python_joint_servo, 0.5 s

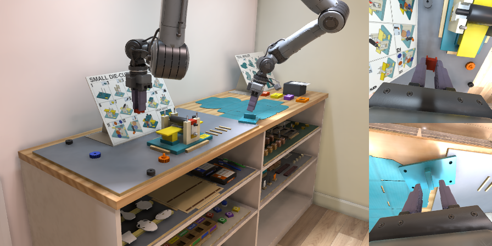R joints -50 24 19 106 -44 -34 25, 141 -393 912, 20 14 -97, -31 95 7, 38. L joints -8 16 -38 110 57 -98 69, 311 159 998, 0 1 -100, -100 7 0, 22. Torso joints 774. Base. Camera -578 988 1307, 60 -74 -30, -78 -63 0
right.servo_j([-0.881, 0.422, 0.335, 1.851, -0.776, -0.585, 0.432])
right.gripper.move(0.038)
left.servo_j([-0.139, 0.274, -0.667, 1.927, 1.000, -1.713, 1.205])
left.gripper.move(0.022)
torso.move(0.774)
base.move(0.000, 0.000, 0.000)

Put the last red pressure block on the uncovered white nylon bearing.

right.servo_j([-0.881, 0.422, 0.335, 1.851, -0.775, -0.586, 0.432])
left.servo_j([-0.018, 0.305, -1.066, 1.930, 0.998, -1.723, 1.653])
left.gripper.move(0.000)
